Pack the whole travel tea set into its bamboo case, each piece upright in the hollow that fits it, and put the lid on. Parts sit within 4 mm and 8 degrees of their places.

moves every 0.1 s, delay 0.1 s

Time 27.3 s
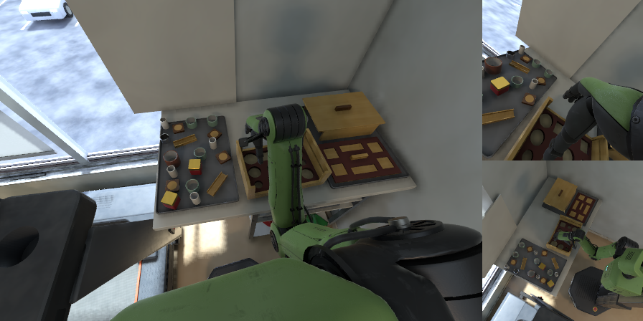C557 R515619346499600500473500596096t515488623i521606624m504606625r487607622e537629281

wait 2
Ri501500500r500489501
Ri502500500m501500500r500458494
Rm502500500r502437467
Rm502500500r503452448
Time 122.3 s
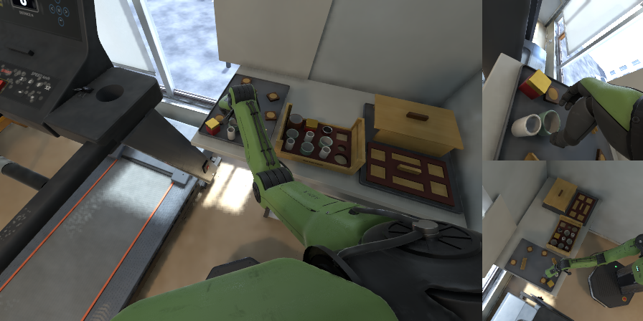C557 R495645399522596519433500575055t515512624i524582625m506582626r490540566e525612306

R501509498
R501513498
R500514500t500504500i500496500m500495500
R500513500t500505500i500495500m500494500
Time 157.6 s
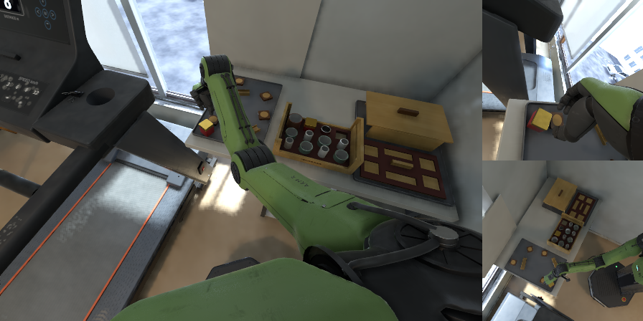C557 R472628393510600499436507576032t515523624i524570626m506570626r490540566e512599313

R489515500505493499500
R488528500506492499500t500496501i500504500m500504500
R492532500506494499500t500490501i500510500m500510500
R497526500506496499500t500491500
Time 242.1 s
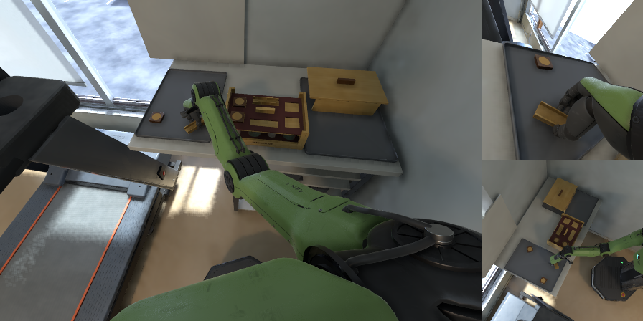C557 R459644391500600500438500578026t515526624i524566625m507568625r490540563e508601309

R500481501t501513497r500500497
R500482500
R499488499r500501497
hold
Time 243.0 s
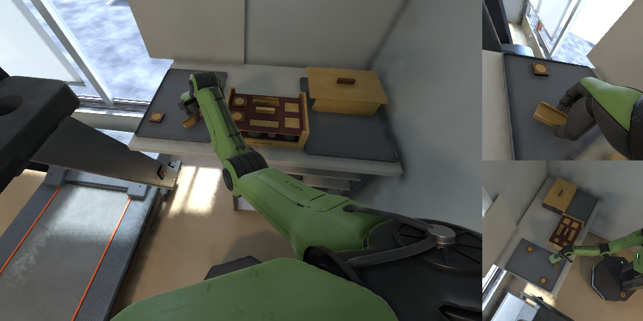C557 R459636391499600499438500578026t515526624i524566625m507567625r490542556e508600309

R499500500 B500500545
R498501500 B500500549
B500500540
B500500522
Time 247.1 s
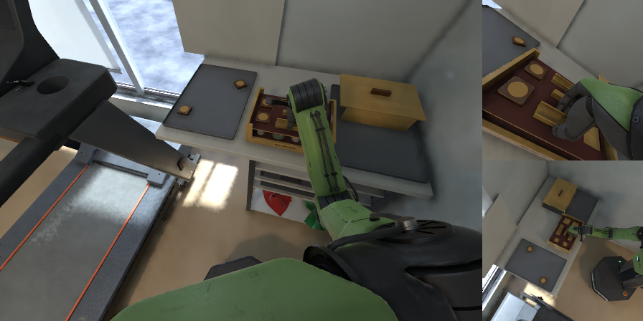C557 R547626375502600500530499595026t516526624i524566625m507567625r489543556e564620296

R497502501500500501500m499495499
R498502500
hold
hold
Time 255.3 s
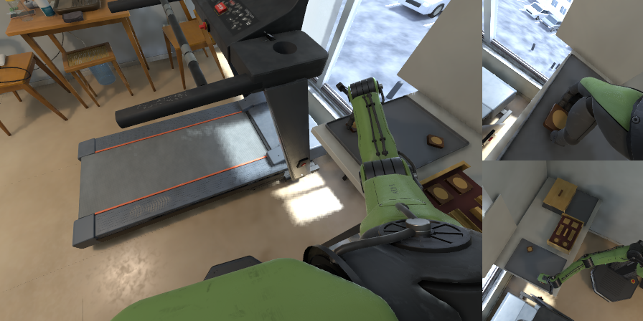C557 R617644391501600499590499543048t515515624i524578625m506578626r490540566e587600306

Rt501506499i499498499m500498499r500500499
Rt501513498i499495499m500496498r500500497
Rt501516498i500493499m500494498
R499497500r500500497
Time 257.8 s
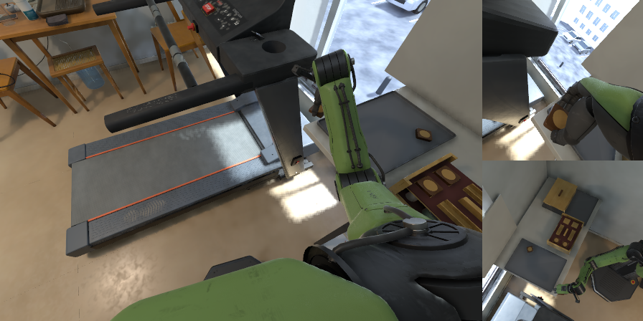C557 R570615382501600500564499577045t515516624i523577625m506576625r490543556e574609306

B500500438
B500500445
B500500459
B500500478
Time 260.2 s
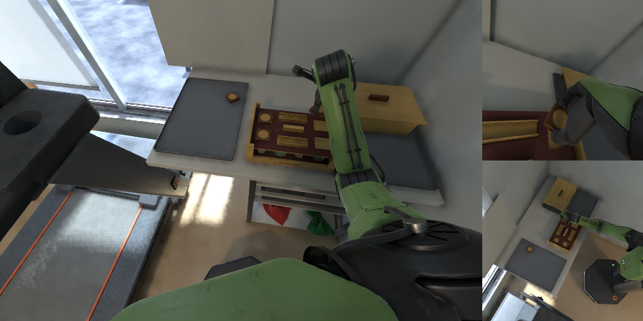C557 R570615382501600500564499577045t515516624i523577625m506576625r490543556e573609306

B520498420
B520498423
B519498428
B518498432
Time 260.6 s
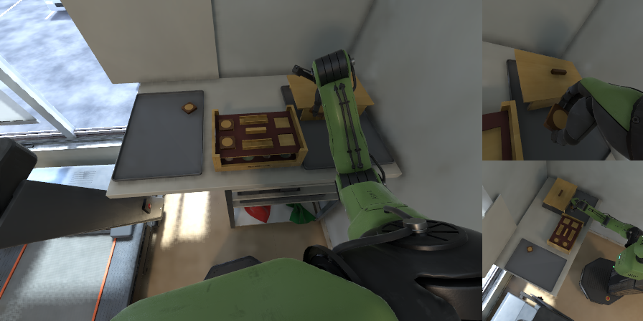C557 R570615382501600500564499577045t514516624i524577625m507576625r490543556e573609306

B516499438
B514499444
B512499449
R500499500 B511499455
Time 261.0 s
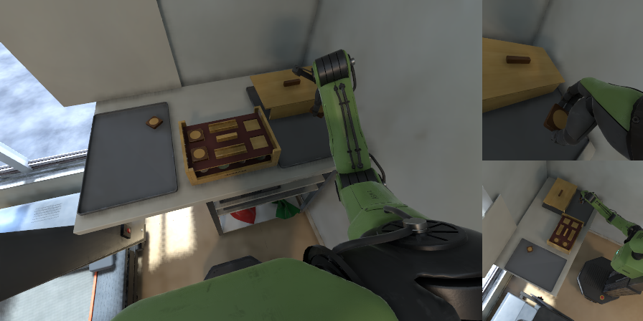C557 R570615382501600500564499577045t514516624i524577625m507576625r490543556e574609306

B509499463
R499500500 B508499471
B505499479
B503499488
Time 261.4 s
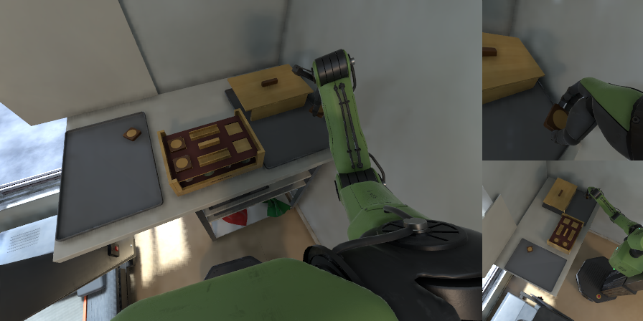C557 R570615382501600500564499577045t514516624i524577625m507576625r490543556e575609305

R499499500
hold
hold
Rt502514498m499493498
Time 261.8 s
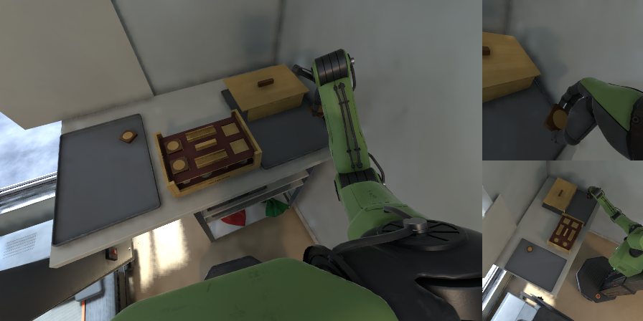C557 R570615382501600500564499577045t514516624i524577625m507576625r490543556e575609305

hold
hold
R499499500 B500500500
R493495499500497500500
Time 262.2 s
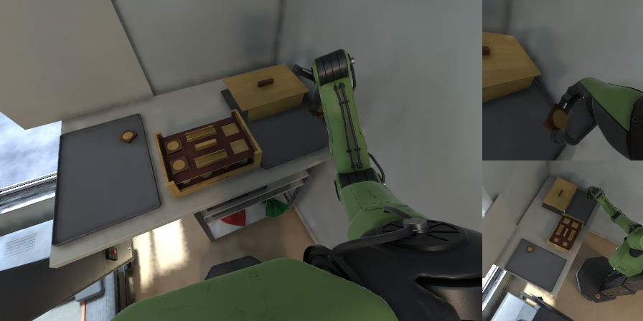C557 R570615382501600500564499577045t515516624i524577625m506576625r490543556e575609305

R484492498500493500500
R470493496499487500500
R458497495499482500500
R447501495499477501500
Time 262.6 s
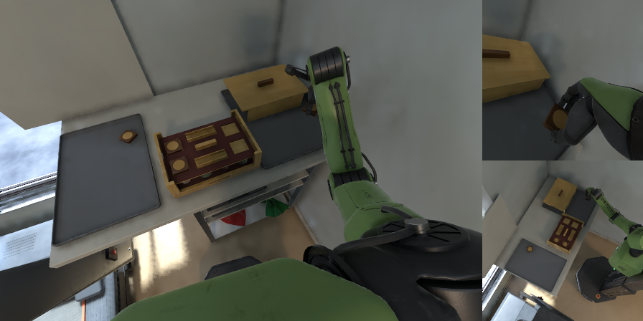C557 R561612380501600500553500585045t515516624i524577625m506576625r490543556e571610306

R441502495500473500500
R438502494500471500500
R437503493500471500500
R437503492500472500500
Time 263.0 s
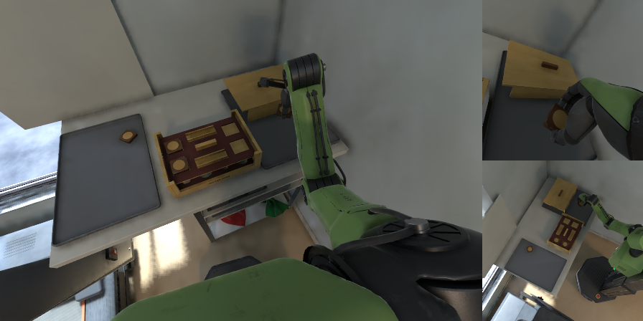C557 R537613378501600500516500599045t515516624i524577625m506576625r490543556e556615305

R437503492500473501500
R437504491501473501500
R439506492501474501500
R446511492501479501500
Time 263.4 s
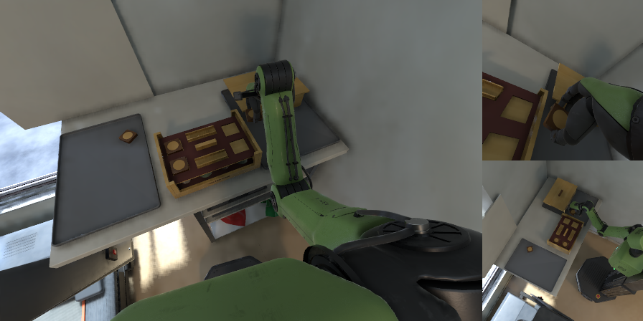C557 R511615374501600501477499597045t515516624i524577625m506576625r490543556e537618302

R456516494500484502500
R471522495500489501500
R484523497500494500500
R493515498500497500500
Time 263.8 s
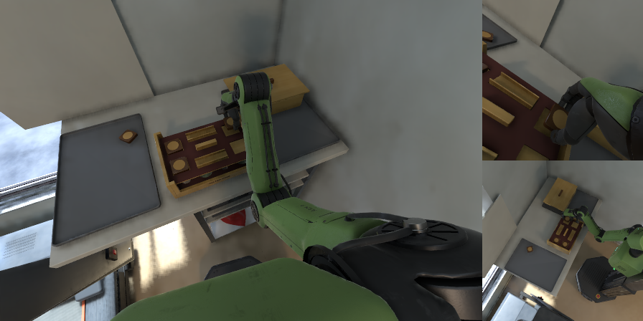C557 R496622372500600501457499590045t515516624i524577625m506576625r490543556e524619297

hold
R500501500
R500500500t500515498
hold
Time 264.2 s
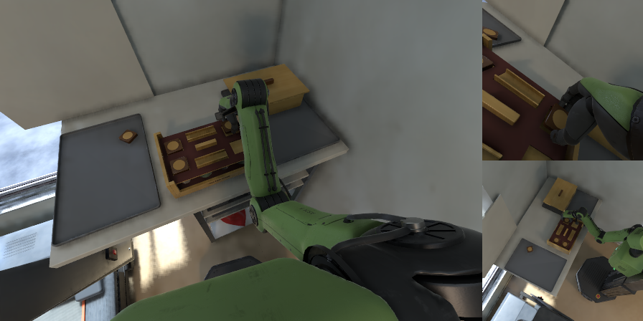C557 R495625372500600501455499589045t515516624i524577625m506576625r490543556e524620294

hold
hold
hold
R501500500
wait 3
R500501498
R500502497500501501500
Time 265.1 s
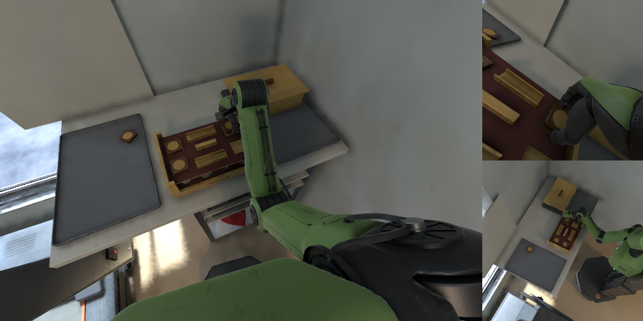C557 R495625372500600501455499590045t515516624i524577625m506576625r490543556e524620294

R499502497
R499502499
R500503501
R500504502
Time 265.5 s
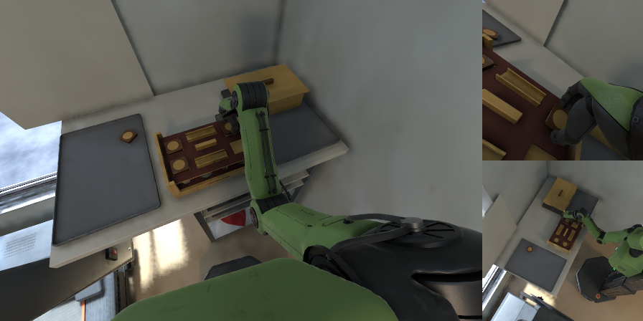C557 R495626371499600501456498590045t515516624i524577625m506576625r490543556e524621293

R500503502
R500502500
hold
hold
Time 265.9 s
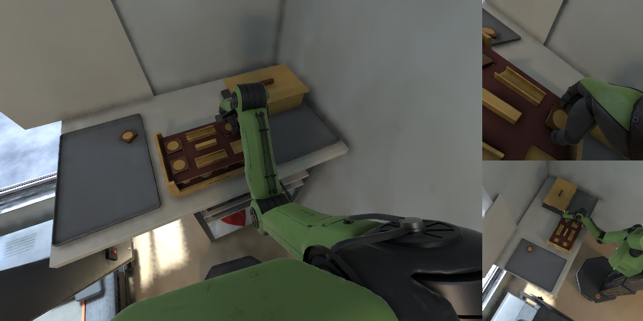C557 R495627371499600501456499590045t515516624i524577625m506576625r490543556e524621293

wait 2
Rt501511499i499495500m500495499
R500501500500499499500t500504500i500498500m500498500
R500500500t500499500i500501500m500501500
R500498500500500500500t500498500i500502500m500502500
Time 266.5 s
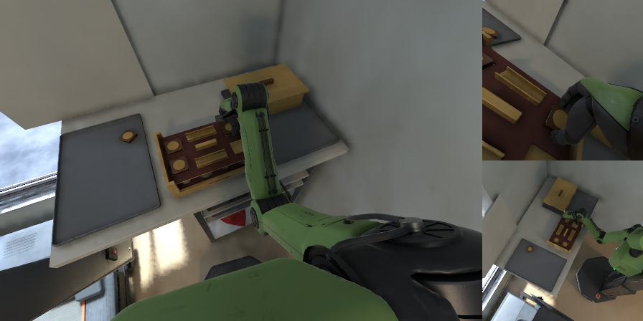C557 R495627371500600501456499590046t515516624i524578625m506577625r490543556e524621293

R496489502500499501500t500497500i500503500m500503500
R490480505500497501500
R477480512500494501500i500501500m500502500r500499502
R464487519499492501500t500496500i500503500m500504500r500498506
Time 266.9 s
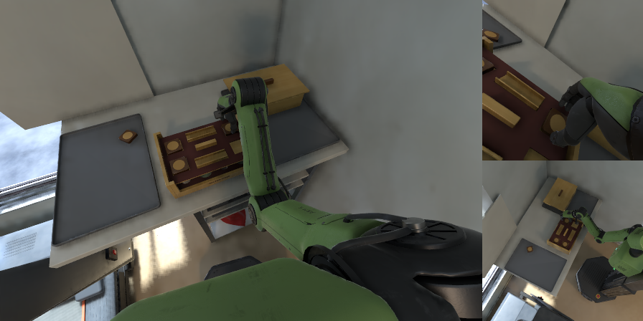C557 R493623372500600501454499589052t515513624i524580625m506580625r490543556e522619296

R453497527498490500500t500497500r500497507
R445504531499489499500r500499506
R442509532500489500500r500500504
R442511529501490500500r500500503
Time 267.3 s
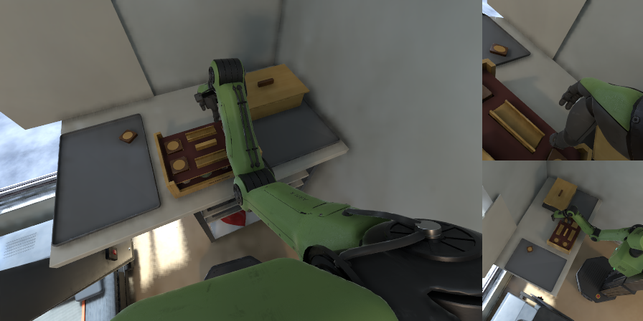C557 R475620382500600498442501582058t515510624i524583625m506583625r490540563e512607305

R448517524502493500500
R458524519503495501500
R473530512
R487532506501499500500
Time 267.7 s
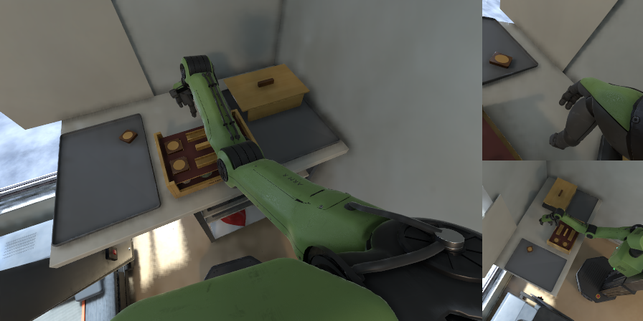C557 R454627392501600500434501575059t515510624i524583625m506584625r490540566e504593313

R496523502
hold
R500501500
hold
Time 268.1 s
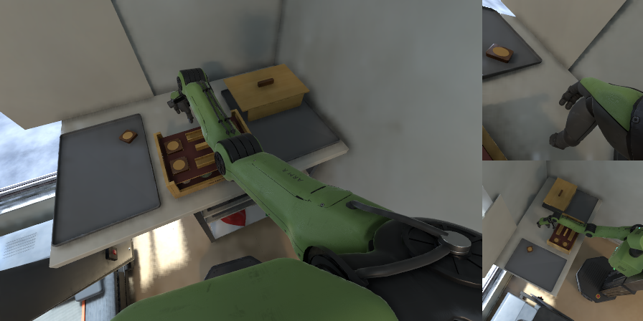C557 R450636394501600500433500574059t515510624i524583625m506584625r490540566e504590314

hold
B502500509
B505500524
R498501500 B509500543
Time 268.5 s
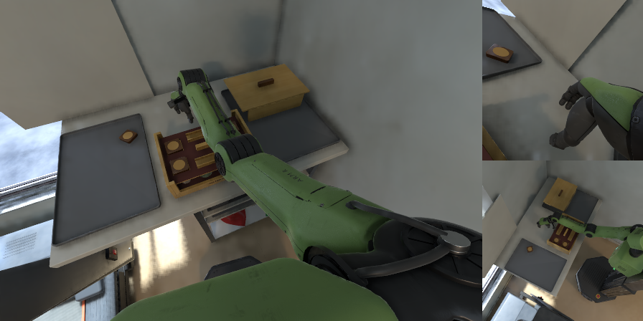C557 R450636394501600501433500574059t515510624i524583625m506584625r490540566e504591314

B513501558
R498501500 B515501567
R499500500 B515501567
B513501561
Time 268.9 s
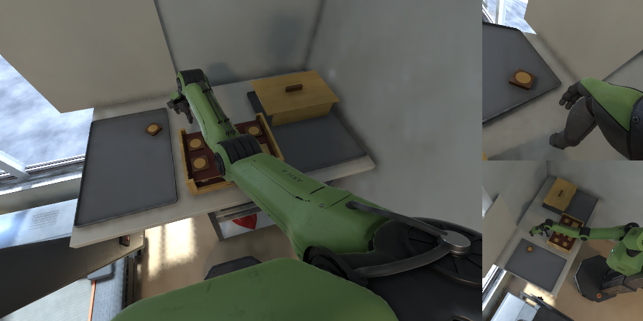C557 R449637393501600501433500574059t515510624i524583625m506584625r490540566e504590314

R500499500 B511501550
B508500535
R501499500 B504500516
R503499500
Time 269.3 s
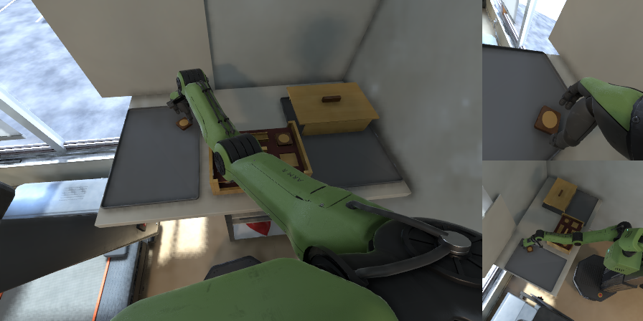C557 R450637394501600500433500574059t515510624i524583625m506584625r490540566e504590314

hold
hold
hold
hold
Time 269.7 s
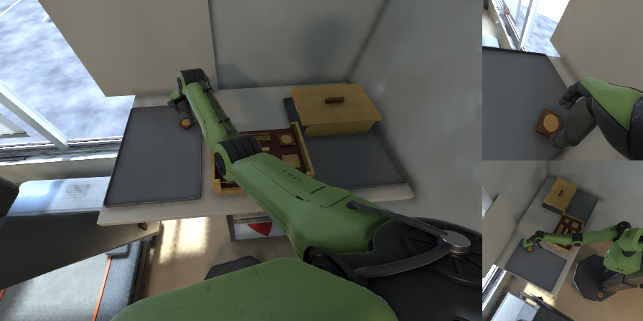C557 R450636394501600501433500574059t515510624i524583625m506584625r490540566e504591314

hold
hold
R499497499
R497496498499499500500
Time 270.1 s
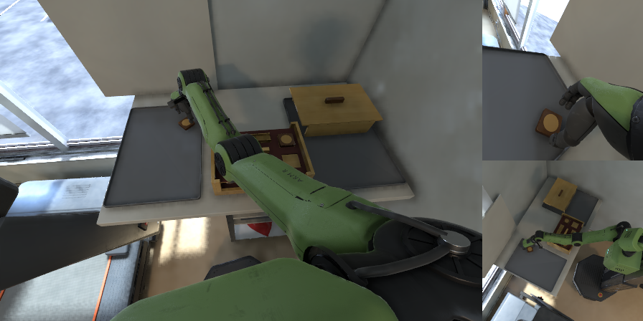C557 R450636394501600501433500574059t515510624i524583625m506584625r490540566e504591314

R497502498
R498508498
R499508499
hold
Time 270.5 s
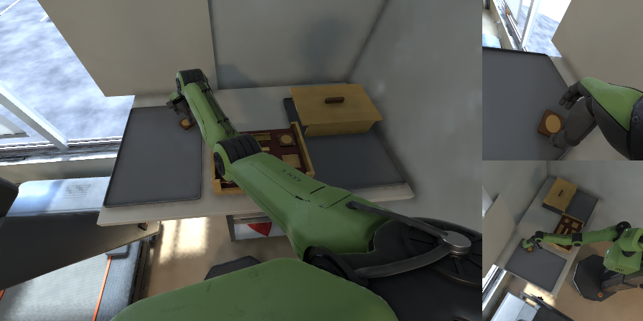C557 R449637393501600500433501574059t515510624i524583625m506584625r490540566e503590314

hold
hold
R500503500501500501500
R500507500
R500510499500501500500
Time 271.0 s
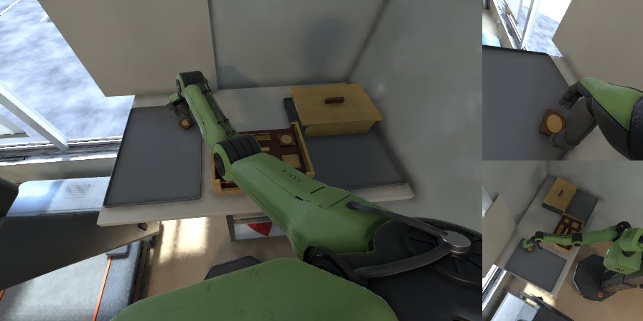C557 R449638393501600501433500574059t515510624i524583625m506584625r490540566e503591313

R500510500t500504500i500496500m500496500
R500510500t500505500i500495500m500495500
R500509500t500505500i500495500m500495500
R500506500t500504500i500495500m500495500
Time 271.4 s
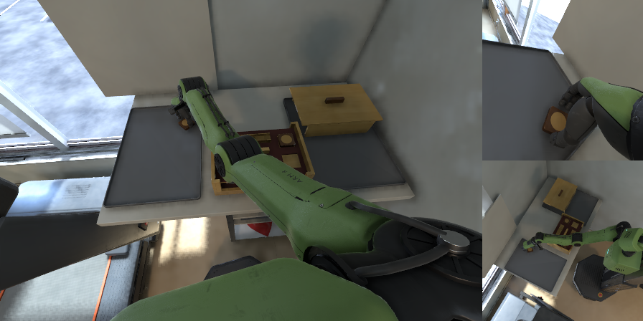C557 R449642393500600500433500574055t515512624i524581625m506581626r490540566e504591313

R500503500t500504500i500495500m500495500
Rt500499500i500495500m501500500
Rt501503500i500499500m500498499
Rt501510499i499498500m500496499r500500498
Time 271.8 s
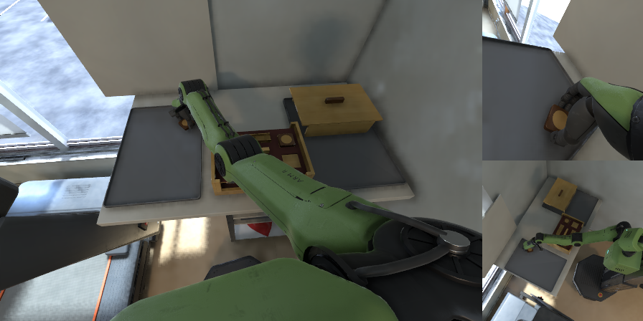C557 R449644393500600501433500574047t515514625i524576625m506577626r490540566e504591314

Rt501516498i499496499m500493498r500500497
R500499500i499494499r500500497
R500493500t501516498i500492499m500492499r500500497
R500486500r500500497
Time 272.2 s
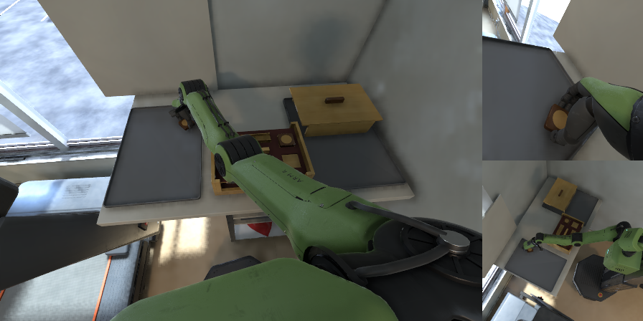C557 R449644393501600500433500574046t515516624i523576625m507577625r490540563e504591314

R499481500500499500500m500492498r500500497
R499481500r500501497
R500487500
Rm499492498r500501498
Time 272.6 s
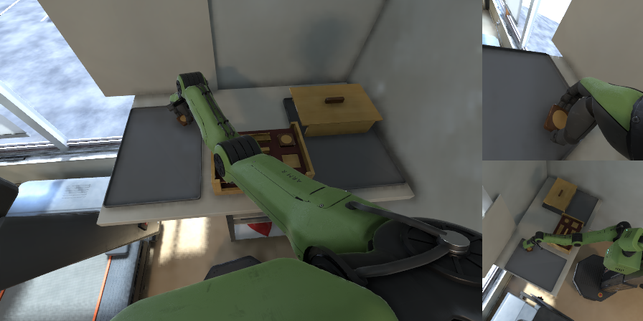C557 R449638393500600501433500574045t515516625i524575626m507576625r490541559e503591313

hold
Rr500501498
B500500499
B500500489
B500500472
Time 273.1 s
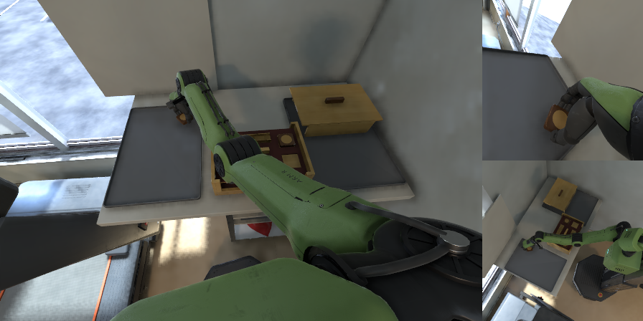C557 R449636393500600500433500574045t515516625i524575626m506576625r490542556e503591313

R501500500 B500500453
R502500500 B500500443
R502500500 B500500441
B500500450
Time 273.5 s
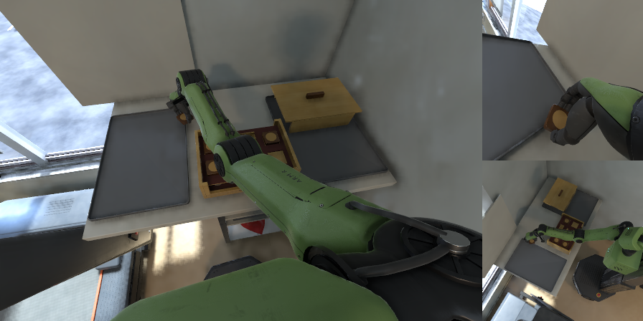C557 R449637393501600501433500574045t515516625i524575626m506576625r490542556e503591313

B500500466
R498500499 B500500486
R497500499t500515497r500501500
hold
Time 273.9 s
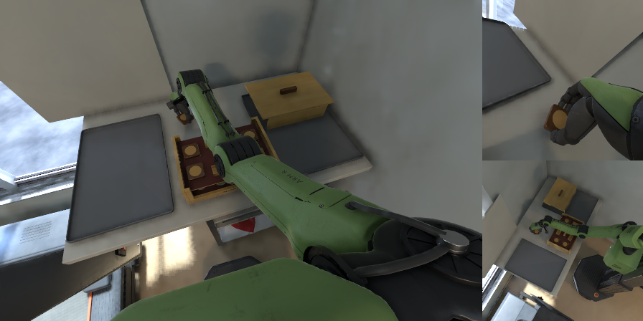C557 R449637393500600500433500574045t515516625i524575626m506576625r490542556e503591313

R500499501
hold
hold
hold
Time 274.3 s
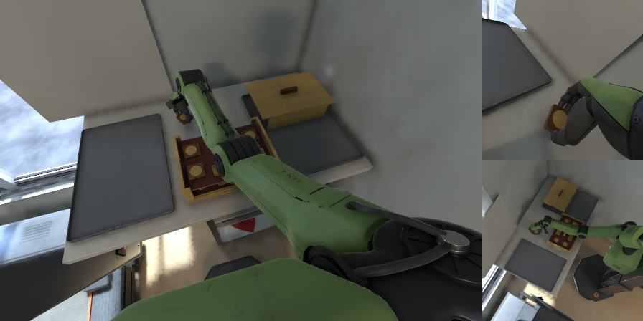C557 R449636393500600500433500574045t515515624i524575626m506576625r490543556e503591313

R500488499501500500500
R502477498501500501500
R509470494
R519471488499500500500
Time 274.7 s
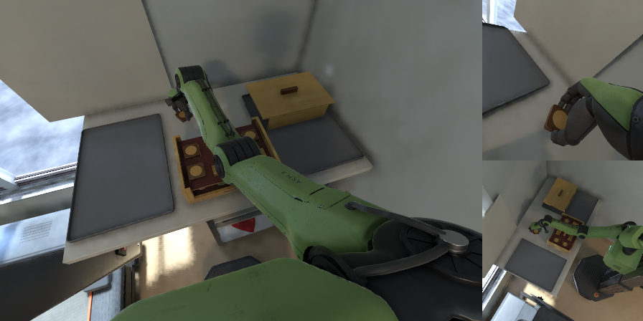C557 R449632392500600501432499574045t515515624i524575626m506576625r490543556e503592313

R532476480498501499500
R543483472497503499500
R550489466498505499500
R553492463499507500500
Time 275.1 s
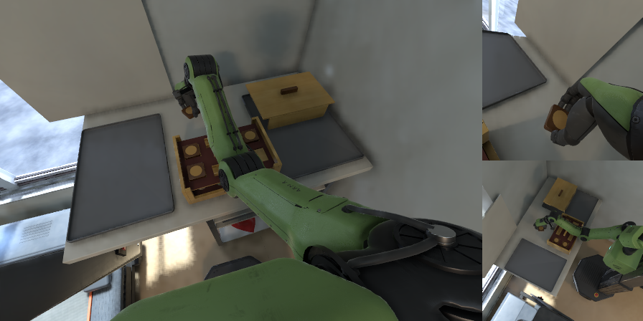C557 R461622385500600500434500575045t515515624i524575626m506576625r490543556e506601307

R554495462499509500500
R554495461499510500500
R554495461499512500500
R554495460500514500500
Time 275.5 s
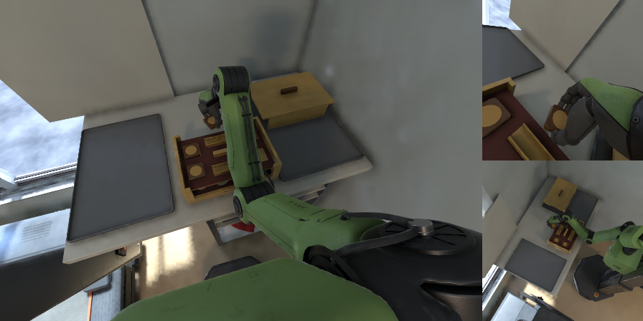C557 R483619369499600499443500582045t515515624i524575626m506576625r490543556e515615297

R553496460500515500500
R552497460500516500500
R547502464500515499500
R540509470500513498500
